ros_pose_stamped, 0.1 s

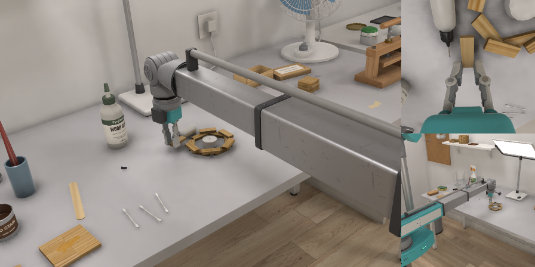R 64 967 27, -1 -1 -100, 25 -97 1, 15. Camera -417 107 581, 48 73 -48, 80 -59 -8
pose: {position: {x: 0.0639, y: 0.9668, z: 0.0275}, orientation: {x: 0.992, y: 0.125, z: -0.005, w: 0.004}}
gripper: {position: 0.0155}

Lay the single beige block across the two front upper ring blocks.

pose: {position: {x: 0.0638, y: 0.9667, z: 0.0494}, orientation: {x: 0.992, y: 0.125, z: -0.006, w: 0.004}}
gripper: {position: 0.0090}
